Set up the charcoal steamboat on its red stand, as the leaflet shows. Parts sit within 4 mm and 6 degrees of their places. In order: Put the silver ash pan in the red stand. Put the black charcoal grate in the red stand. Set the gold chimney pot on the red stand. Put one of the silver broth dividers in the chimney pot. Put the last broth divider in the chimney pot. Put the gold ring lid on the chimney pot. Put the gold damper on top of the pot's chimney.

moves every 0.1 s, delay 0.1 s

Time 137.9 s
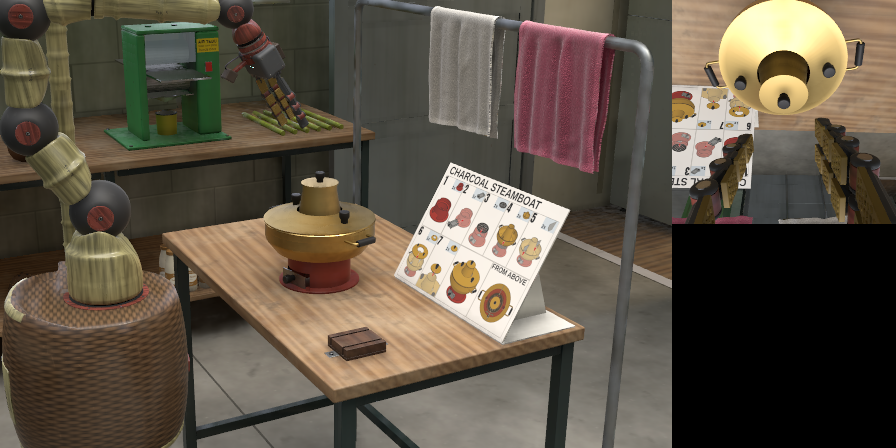C518 R477610773543586527445501584060e346552728

done
